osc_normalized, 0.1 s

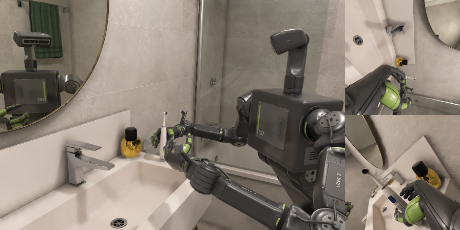R 403 -344 95, 34 92 -18, 94 -33 10, 43, tips 14 18 124, 21 76 126, 4 76 126, -13 76 121, -27 77 110. L 440 -13 213, -43 -82 37, -64 57 52, 50, tips 15 -14 125, 24 -79 125, 6 -79 125, -10 -40 66, -22 -39 59. Camera 733 794 509, -30 -92 -24, -95 31 2

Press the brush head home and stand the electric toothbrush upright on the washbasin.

[-0.005, -0.013, 0.002, 0.000, 0.000, 0.000, 0.00, 0.006, -0.016, 0.000, 0.000, 0.016, -0.006, 0.000, 0.020, -0.006, 0.000, 0.015, 0.000, 0.000, 0.018, -0.003, 0.000, 0.000, 0.000, 0.000, 0.000, 0.000, -0.04, 0.000, 0.000, 0.000, 0.000, 0.000, 0.000, 0.000, 0.000, 0.000, 0.000, 0.000, 0.000, 0.000, 0.000, 0.000]
